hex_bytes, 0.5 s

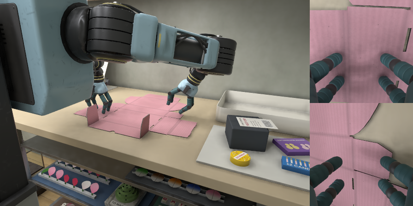R 100 322 894, -45 87 20, 80 49 -35, 50, tips 19 -33 131, 19 33 131, -19 33 131, -19 -34 131. L -259 355 935, 1 100 0, 92 -1 -39, 50, tips 18 33 131, 19 -33 131, -19 -33 131, -19 34 131. Base. Camera 1223, 0 33 95, 100 -1 0

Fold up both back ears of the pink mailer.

81680781F8177F48088D58008008008008008008008008008008008007F57FE8238008008008D4800800800800800800800800800800800800800800800
